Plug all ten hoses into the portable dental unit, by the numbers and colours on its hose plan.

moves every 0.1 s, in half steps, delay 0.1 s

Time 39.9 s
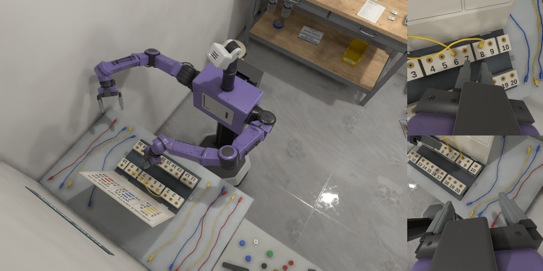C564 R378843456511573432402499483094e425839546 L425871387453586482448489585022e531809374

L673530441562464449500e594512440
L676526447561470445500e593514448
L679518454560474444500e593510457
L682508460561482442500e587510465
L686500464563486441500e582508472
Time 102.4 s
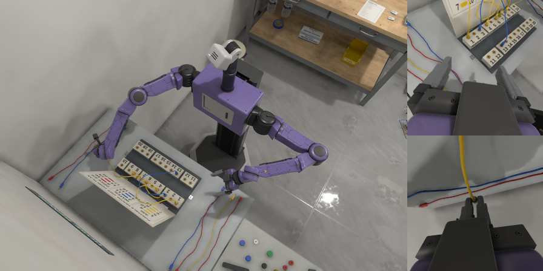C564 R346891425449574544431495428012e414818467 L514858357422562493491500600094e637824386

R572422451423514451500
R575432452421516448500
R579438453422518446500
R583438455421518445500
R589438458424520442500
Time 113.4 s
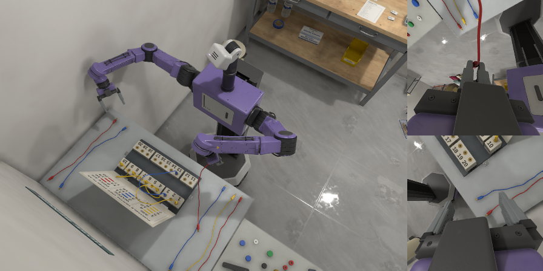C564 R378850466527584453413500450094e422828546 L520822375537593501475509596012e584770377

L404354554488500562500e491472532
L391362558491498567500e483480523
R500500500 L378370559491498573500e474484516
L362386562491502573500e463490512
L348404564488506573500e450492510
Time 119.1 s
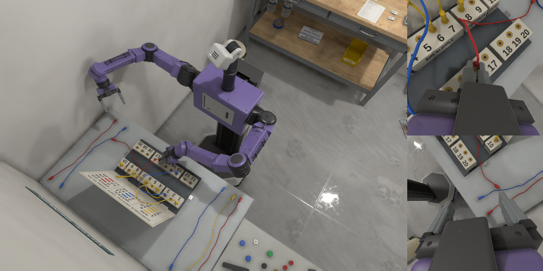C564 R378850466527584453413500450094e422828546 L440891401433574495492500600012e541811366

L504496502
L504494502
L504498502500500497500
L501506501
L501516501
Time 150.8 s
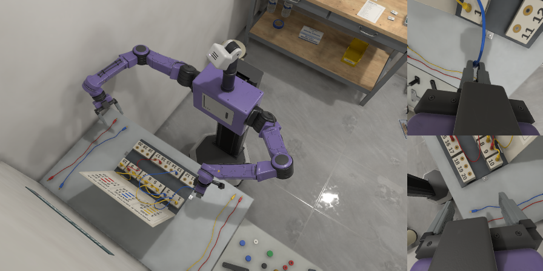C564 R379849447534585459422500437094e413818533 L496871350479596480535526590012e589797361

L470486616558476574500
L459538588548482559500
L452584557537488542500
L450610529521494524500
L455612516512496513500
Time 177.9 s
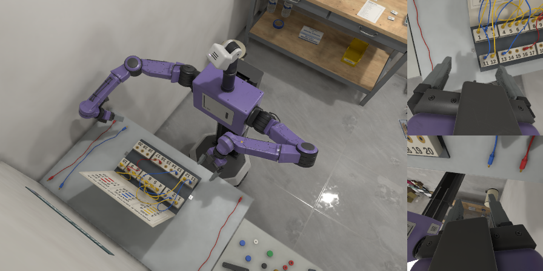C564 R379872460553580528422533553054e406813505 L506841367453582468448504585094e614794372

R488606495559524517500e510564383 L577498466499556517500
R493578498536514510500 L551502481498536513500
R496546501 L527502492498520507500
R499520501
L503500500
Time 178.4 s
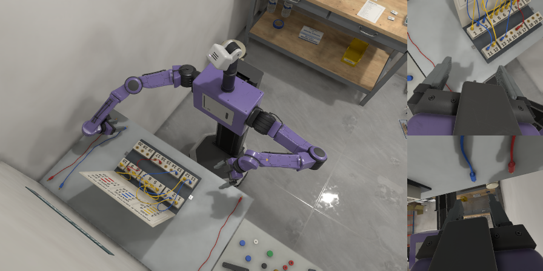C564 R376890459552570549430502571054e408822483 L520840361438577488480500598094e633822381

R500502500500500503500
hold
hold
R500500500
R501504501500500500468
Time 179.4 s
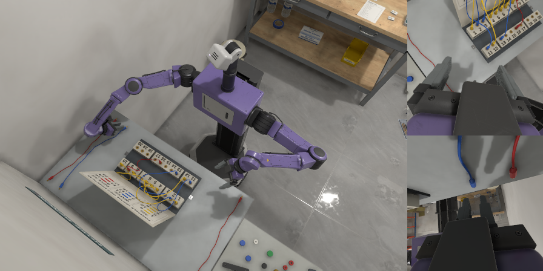C564 R377894460552570549431500573022e407824484 L520840361438577488481500598094e633822381

R504550504
R503536500
R500524500
hold
R500506500500500500479
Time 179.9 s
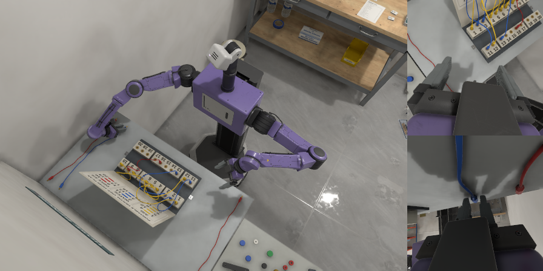C564 R378903461552570549432500573022e408829483 L520840361438577488481500598094e633822381

hold
hold
hold
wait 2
R500462503493500501500e491468541
R500420506483498502500e482438578
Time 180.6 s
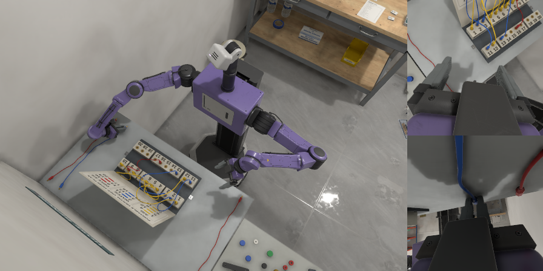C564 R378904461552570549432500573012e408829482 L520840361438577488481500598094e633822381

R501374516466498507500e480408634
R503350524448496511500e494412675
R505344536431496516500e514442710
R508346541418494520500
R510352544408492524500
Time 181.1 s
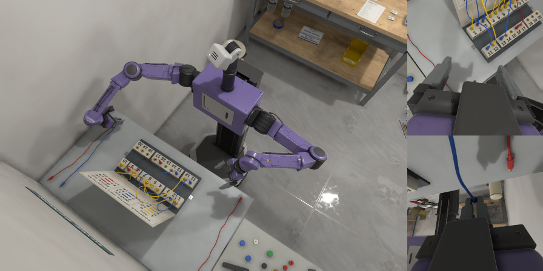C564 R378883464547582532430513570012e406815507 L520840361438577488481500598094e633822381

R516352542407490525500
R527346533409486525500
R540338521415480522500
R555336501430474518500
R567336482443470514500
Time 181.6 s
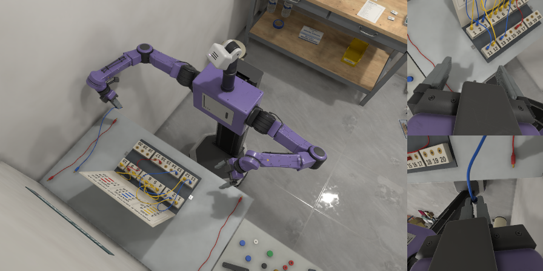C564 R382854471532593480421537549012e418825542 L520840361438577488481500598094e633822381

R581344462457466509500
R591360440464462508500
R599400413467462514500
R603446391465462521500
R594508375464468529500
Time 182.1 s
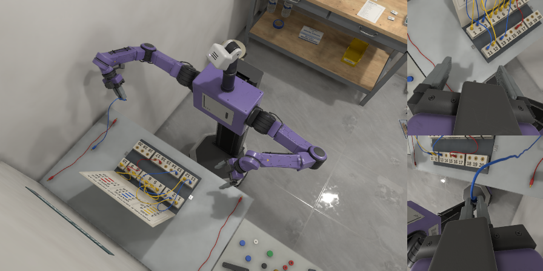C564 R397825464531586459411541518012e420825543 L520840361438577488481500598094e633822381

R582558370466474534500
R566596373468482534500
R554618381470486532500
R545632389471488531500
R542642397474490531500
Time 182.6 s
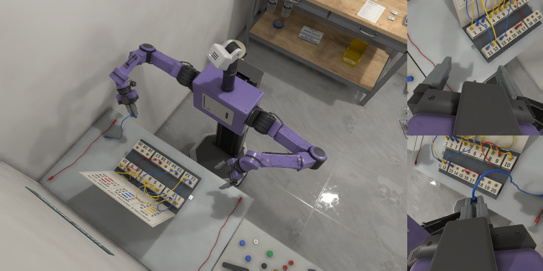C564 R412834440522581446403523495012e419826543 L520840361438577488481500598094e633822381

R533652411476490527500
R527660425479492524500
R517664439482494519500
R514664450485496513500
R509650457490496509500
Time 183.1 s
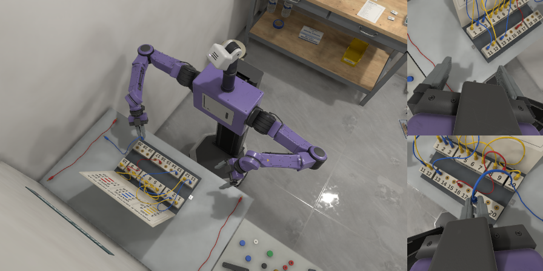C564 R418863422512575435401505487012e418827541 L520840361438577488481500598094e633822381

R508628464
R504588475497498503500
R502550487
R500522497
hold
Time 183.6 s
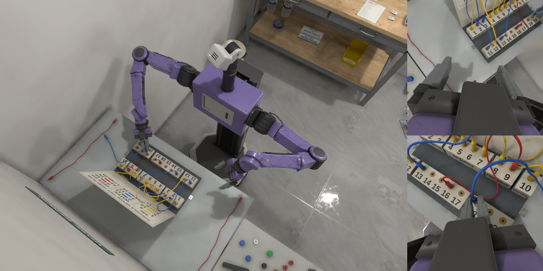C564 R420885415511573432401500485012e414822534 L520840361438577488481500598094e633822381

hold
hold
hold
hold
R497512500
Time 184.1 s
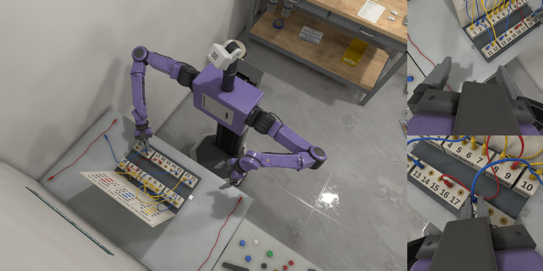C564 R420886415511573432401500485012e413822533 L520840361438577488481500598094e633822381

R497522500
R497530500
R499530499
R500528500
R500524500
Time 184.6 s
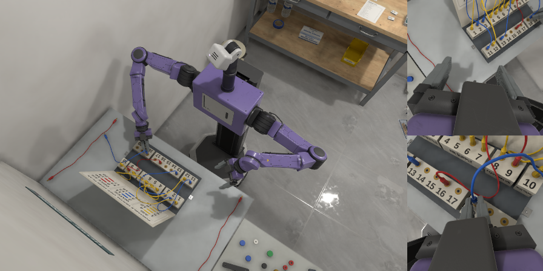C564 R420890415511573432401500485012e413821532 L520840361438577488481500598094e633822381

R500516500
hold
hold
R500508500
hold
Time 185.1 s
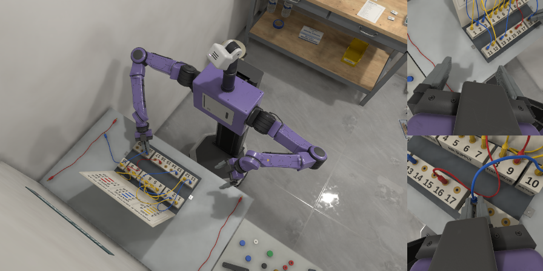C564 R420892415510572432401500485012e412821531 L520840361438577488481500598094e633822381

hold
R501518501504500502500
R503530503506500500500
R503538503508500500500
R504542504510500499500
hold
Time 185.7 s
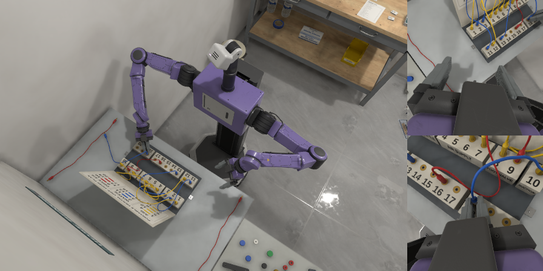C564 R420893415510572432401499485012e412821530 L520840361437577488481500598094e633822381

R504534504
hold
R503528503
R501516501507498499500
R500504500503498497500
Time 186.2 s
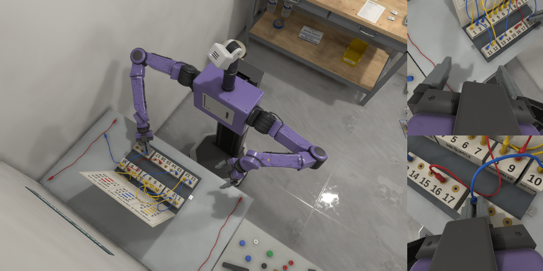C564 R420894415509572432401499486012e411821529 L521840361437577488481500598094e633822381

R500498500501500499500
R500494500500500497510
R500494500500500500500
hold
R500498500
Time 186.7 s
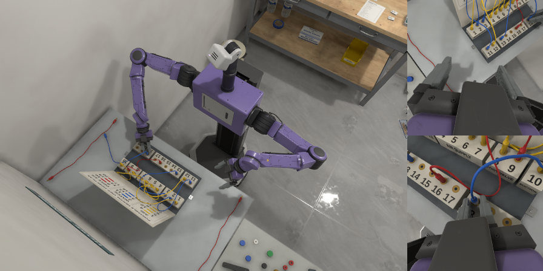C564 R420894415510573432401500485022e412821530 L520840361438577488481500598094e633822381

hold
hold
hold
hold
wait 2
R496468522
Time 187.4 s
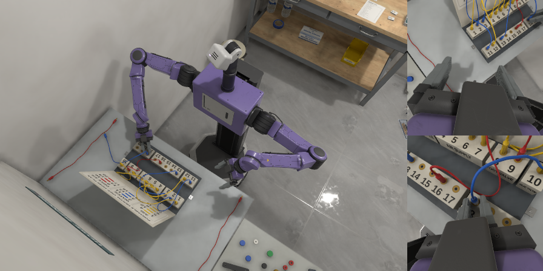C564 R420894415510573432401500485022e412821530 L520840361438577488481500598094e633822381

R492434548503500500500
R488392570508500503500e560556602
R482370578517498507500
R452382575537498515500
R417410566560498524500
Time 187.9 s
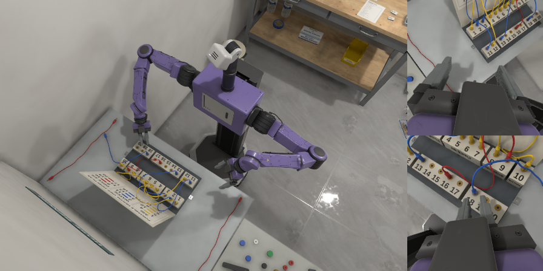C564 R417878425509576436401499485022e419828542 L520840361438577488481500598094e633822381

R383452552576498531500
R359484541587496534533
R349504536592496533500
R345510534595494533500
R347510536595492530500
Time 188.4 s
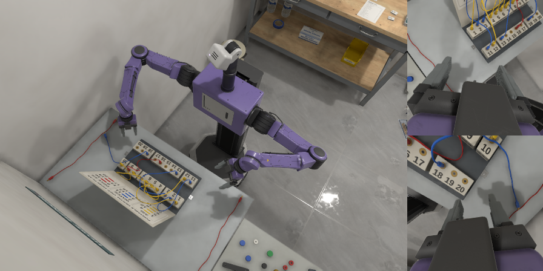C564 R394871435493598481403489479055e413817531 L520840361438577488481500598094e633822381

R345510537596490529500e476436330
R348510537596490526500
R354516538596490523500
R368540536595490519500
R389564530591492518500
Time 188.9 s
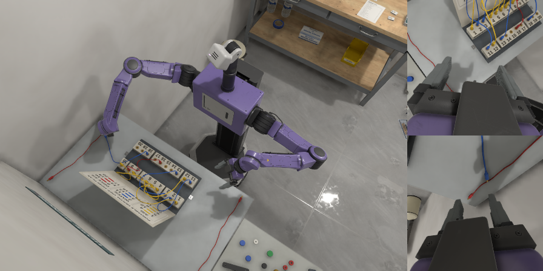C564 R365874443476588541406491466055e408805500 L520840361438577488481500598094e633822381

R421586520577492514500
R453590510560494513500
R477570504
R492542500519496507500e516552458
R497516500e505524488
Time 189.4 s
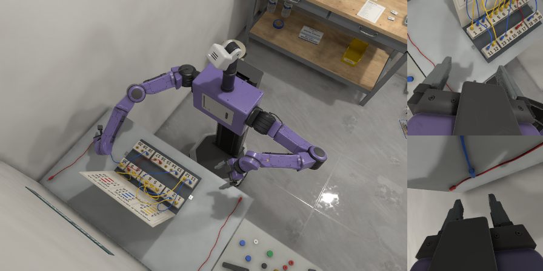C564 R352889446469560573408500461055e413819470 L520840361438577488481500598094e633822381

hold
hold
hold
R497520506500500500467
R492538512497498500500
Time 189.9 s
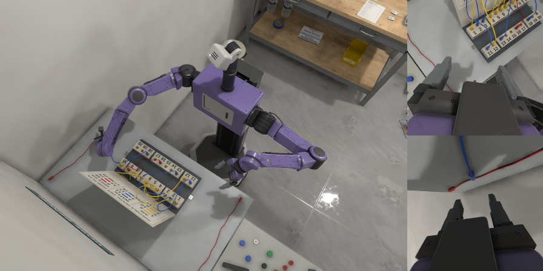C564 R352890446467558574409500460055e413822468 L520840361438577488481500598094e633822381

R491554517
R489560515
R494556511500498500500
R497550506
R500536500
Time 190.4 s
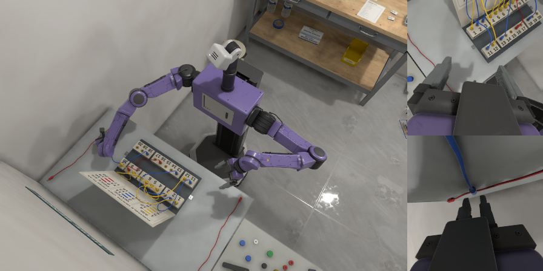C564 R351900449467559573409500459022e414827467 L520840361438577488481500598094e633822381

R500524500
hold
R500506500500500500479
R500502500
hold
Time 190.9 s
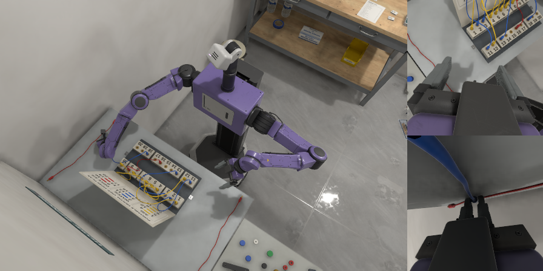C564 R351904449466559573409500458012e415831466 L520840361438577488481500598094e633822381

hold
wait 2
R509464495491502502500
R523428487483504505500e469418552 Le499500501
R554394473468508510500e463380579
R587386462454512512500e470372595
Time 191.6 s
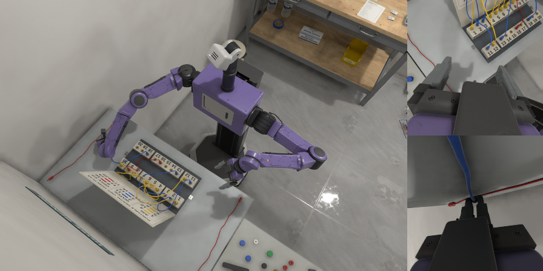C564 R351900448466560572409498459012e413827468 L520840361438577488481500598094e633822381

R619394450444516515500e481380598
R640410441437520514500e491398592
R654430434433524512500e500416581
R659444429430526512500e503436570
R664450428429526508500e505450563
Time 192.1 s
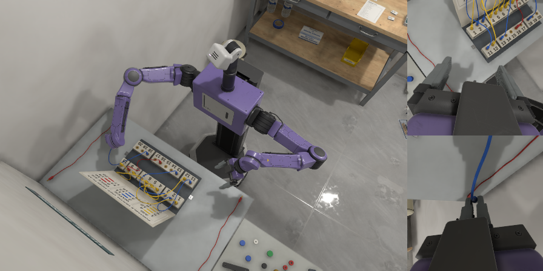C564 R372881438465579550407476472012e409805486 L520840361438577488481500598094e633822381

R667454428427526506500e507460553
R669454428429526502500e508466544
R669456428429526499500e508470533
R669456428428526495500e509474522
R669456428427526493500e509474513
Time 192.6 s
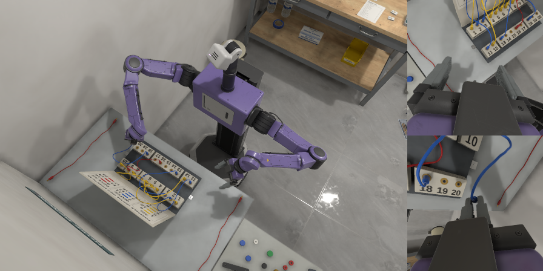C564 R400873426466592518406465500012e411796496 L520840361438577488481500598094e633822381

R669456428426524489500e511474501
R672460428426522486500e514474485
R668476424423522483500e513480467
R660502421424522482500e510492442
R613552425436518482500
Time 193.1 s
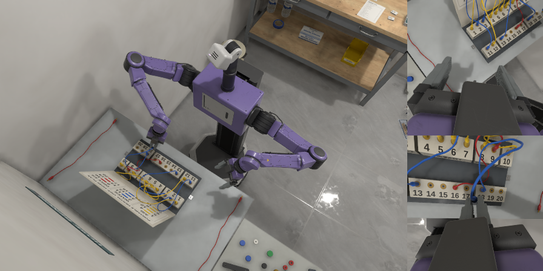C564 R433865412469593478408476530012e413791495 L520840361438577488481500598094e633822381

R564596434453512483500
R520618447470506487500
R498616459
R493582474e490554466
R496546487e494534481
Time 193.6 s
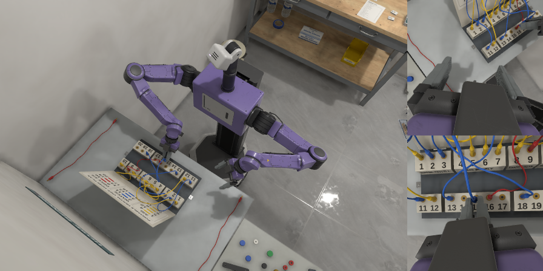C564 R449880398474582450410499544012e413797482 L520840361438577488481500598094e633822381

hold
hold
hold
hold
hold
R497512500
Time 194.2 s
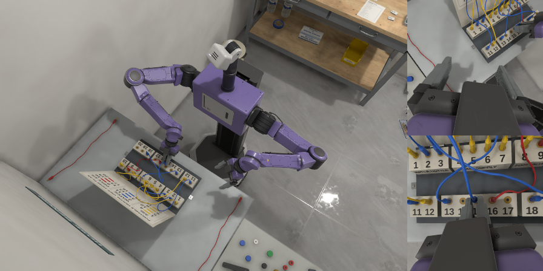C564 R449886397475582449410500544012e412802479 L520840361438577488481500598094e633822381

R497524500
R497530500
R497530500
R499528501
R500524500
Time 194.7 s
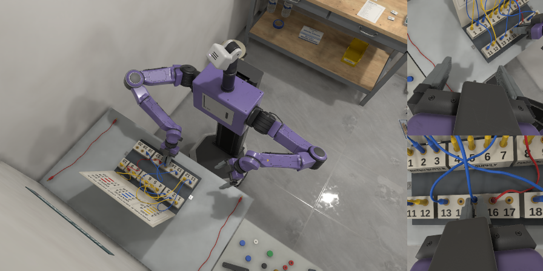C564 R448890396474582449410500544012e412804478 L520840361438577488481500598094e633822381

R501518501
hold
R500508500500500500500
hold
hold
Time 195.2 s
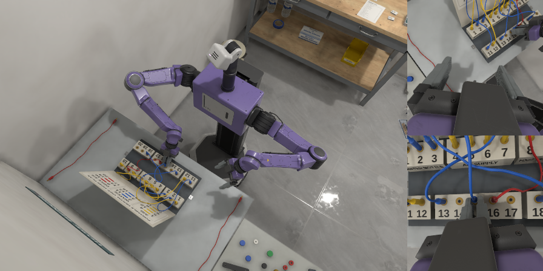C564 R448892397474581448410500544012e412805477 L520840361438577488481500598094e633822381

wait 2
R500516500503500497500
R500528503506500497500
R500536503507500496500
R498540504509500495500
R498536504
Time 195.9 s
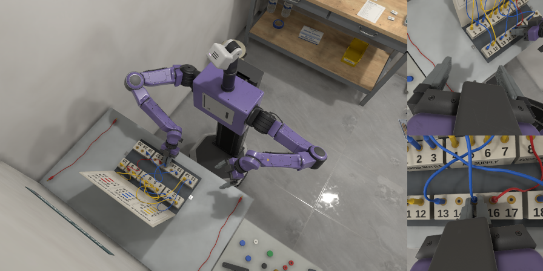C564 R448894397474581448410500544012e412806476 L520840361438577488481500598094e633822381

hold
hold
R497526503
R499514501506500497500
R500502500501500499500
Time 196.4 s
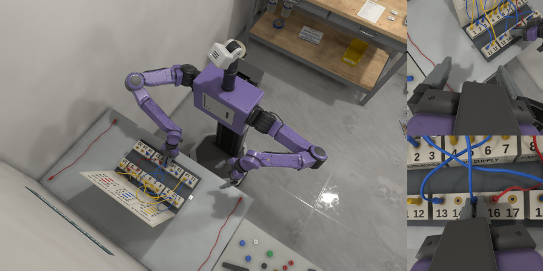C564 R448895397475582448410500544012e412807476 L521840361437577488481500598094e633822381

R499496499500500500500
R499492499500500500510
hold
R501494499
hold
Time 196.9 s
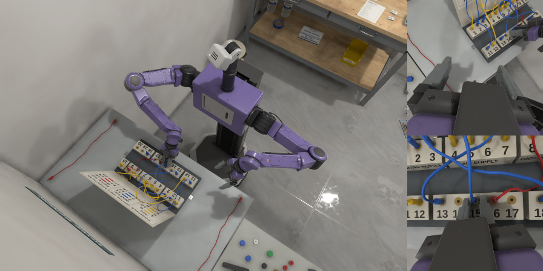C564 R448894397475582448410500544022e412806477 L520840361438577488481500598094e633822381

hold
hold
hold
hold
R508466517
R515430535e498466540
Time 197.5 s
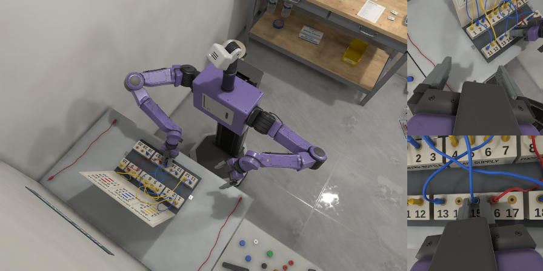C564 R448894397475582448410500544022e412806476 L520840361438577488481500598094e633822381

R522386548503500497500e501440564
R521362556509500495500e504428582
R496358568519502491500e506434608
R465370577529504485500e502458630
R426404591541508477500e495496641
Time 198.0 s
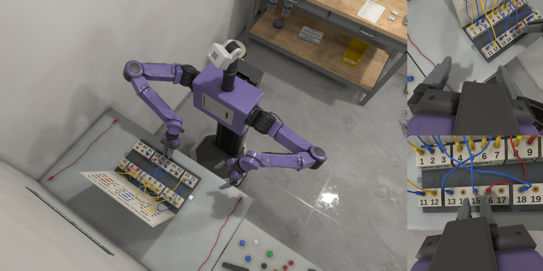C564 R451874405476584451410500545022e412795488 L520840361438577488481500598094e633822381

R396436599548508473533e493526636
R374466605551510470500e495542614
R361486606554510470500e497546589
R357500604552510472500
R354508604554508473500
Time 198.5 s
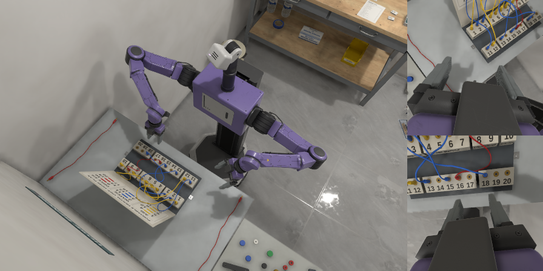C564 R432861423488597479413501550055e411799514 L520840361438577488481500598094e633822381

R353514603551504476500
R353516603551502476500
R352522601548498478500e495510491
R350524600547496477500e493508480
R350530600545494478500
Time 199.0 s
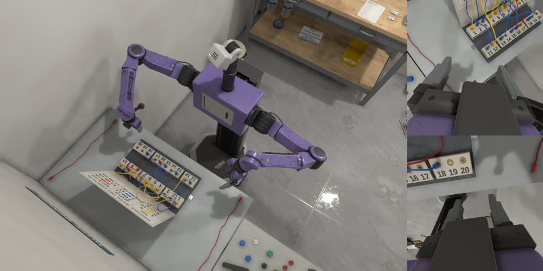C564 R404863442505599512415498552055e411803519 L520840361438577488481500598094e633822381

R350536597542492478500
R353546594542490478500
R359558592541488477500
R372578583541490477500e483542391
R391594571541490477500e487570378
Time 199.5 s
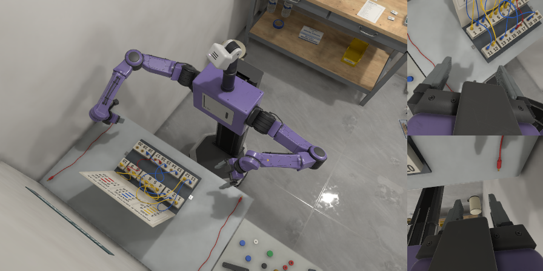C564 R376871461519590539412498547055e408804509 L520840361438577488481500598094e633822381

R421604552536492481500
R450602534532494485500
R475576517
hold
hold
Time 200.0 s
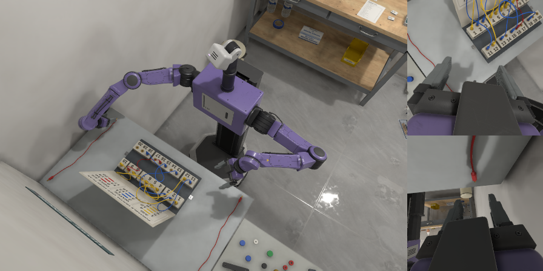C564 R361887470528576558410501543055e407818487 L520840361438577488481500598094e633822381

hold
hold
hold
R501518507501502499467
R505536514501506499500
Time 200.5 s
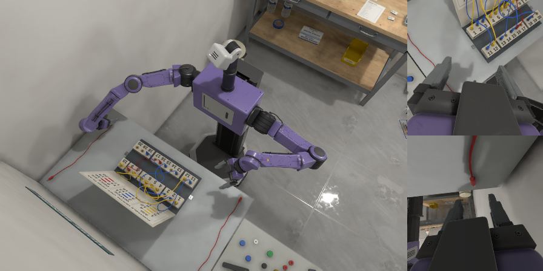C564 R360891471528574561409500542055e407820485 L520840361438577488481500598094e633822381

R507552520
R506558519501506499500
R504556513
R503550506
R501536501
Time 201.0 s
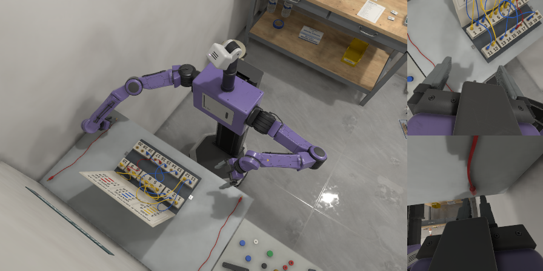C564 R361898474531573560411500545022e408825484 L520840361438577488481500598094e633822381

R500524500
hold
R500504500499500501479
hold
hold
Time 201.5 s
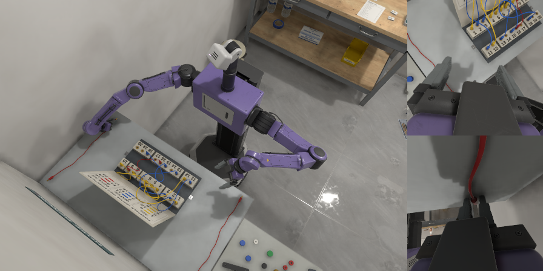C564 R361904474531573560411500546019e408829482 L520840361438577488481500598094e633822381

hold
hold
hold
R501462499494500500500
R504420499486498499500e484432563
R510374499469496498500e485398618
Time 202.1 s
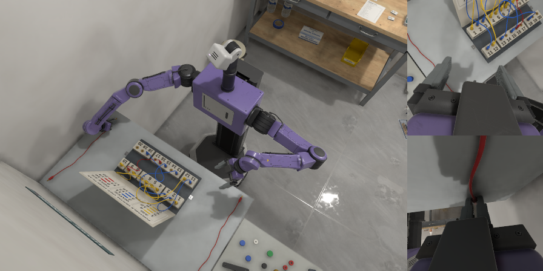C564 R361902474531574559411501545012e408828483 L520840361438577488481500598094e633822381

R521348497453492499500e495398655
R534340496435488499500
R544340492419482500500
R552342489411474500500
R555338486408466499500
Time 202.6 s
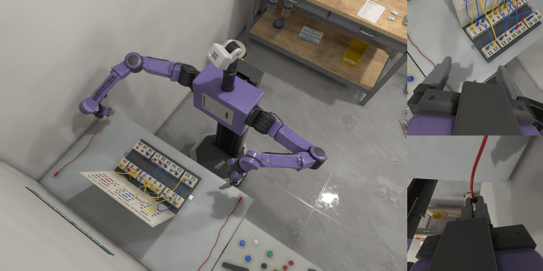C564 R365877473528589536408513538012e407810512 L520840361438577488481500598094e633822381

R556334485412454501500
R556330485419446506500
R559332479424438512500
R564344469430436518500
R577396442432450521500
